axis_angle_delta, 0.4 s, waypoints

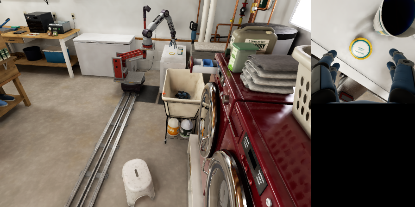R 707 367 746, 5 4 -100, 66 -75 0, 126, tips 19 -71 147, 18 71 147, -18 71 147, -18 -71 147. Base. Camera 785 -2912 1785, -10 81 -58, 99 12 1

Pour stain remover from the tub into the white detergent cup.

position: 4.1 -1.8 2.6; rotation: 0.63 -0.74 -0.24 17.4; thumb: 0.0 0.0 0.0; index: 0.0 0.1 0.0; middle: 0.0 0.1 0.0; ring: 0.0 -0.1 0.0
base: 0.0 0.0 0.0
